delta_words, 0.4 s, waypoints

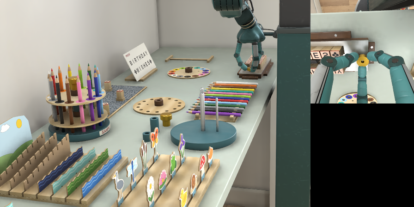R 317 475 1814, 0 100 0, -78 0 -62, 22, tips 0 -17 153, 17 10 153, -18 10 152. Base. Camera 515, -2 31 95, 100 6 0

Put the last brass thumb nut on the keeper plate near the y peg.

R right 0 open 9t500495500i503502499m497502499 B500500500
